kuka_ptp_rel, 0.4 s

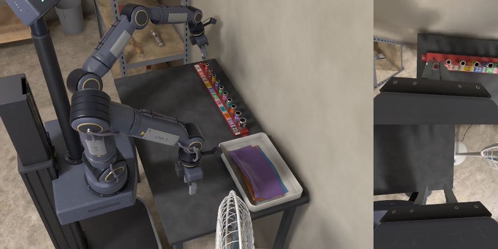R joints -20 -2 -35 124 -25 55 0, 309 -323 169, 0 0 -100, -1 -100 0, 40. L joints 20 53 -5 48 -9 57 -22, 655 455 103, 27 0 -96, 0 -100 0, 17. Torso joints 505. Base. Camera 44 -1061 1225, 23 67 -70, 94 -33 0

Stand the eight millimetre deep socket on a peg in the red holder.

L: PTP_REL {A1 1.20, A2 2.47, A3 0.16, A4 -0.69, A5 0.21, A6 -1.98, A7 -0.74}
L: GRIP(8.1)
